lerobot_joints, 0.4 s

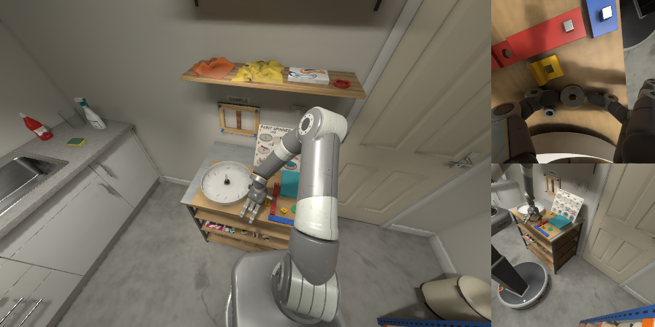R joints 19 53 26 119 -70 27 -88, 498 35 853, 0 0 -100, -76 65 0, 48, tips 0 -37 158, 30 123 159, 0 34 160, -30 125 157. Torso joints 892. Base. Camera 19 150 1760, 67 -6 -74, -9 -100 0
{"j1.pos": 19.3, "j2.pos": 52.7, "j3.pos": 26.4, "j4.pos": 119.1, "j5.pos": -70.2, "j6.pos": 27.3, "j7.pos": -88.2, "grip.pos": 32, "thumb_x.pos": 0.0, "thumb_y.pos": -37.0, "thumb_z.pos": 157.6, "index_x.pos": 30.3, "index_y.pos": 122.8, "index_z.pos": 158.7, "middle_x.pos": 0.0, "middle_y.pos": 34.4, "middle_z.pos": 160.0, "ring_x.pos": -30.3, "ring_y.pos": 124.7, "ring_z.pos": 156.8, "t1.pos": 891.7, "forward.pos": 0.0, "left.pos": 0.0, "turn_left.pos": 0.0}

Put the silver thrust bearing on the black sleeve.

{"j1.pos": 19.5, "j2.pos": 52.9, "j3.pos": 26.4, "j4.pos": 119.1, "j5.pos": -70.2, "j6.pos": 27.1, "j7.pos": -88.4, "grip.pos": 21, "thumb_x.pos": 0.0, "thumb_y.pos": -27.0, "thumb_z.pos": 157.6, "index_x.pos": 30.3, "index_y.pos": 125.3, "index_z.pos": 156.3, "middle_x.pos": 0.0, "middle_y.pos": 27.7, "middle_z.pos": 160.0, "ring_x.pos": -30.3, "ring_y.pos": 124.8, "ring_z.pos": 157.4, "t1.pos": 891.7, "forward.pos": 0.0, "left.pos": 0.0, "turn_left.pos": 0.0}
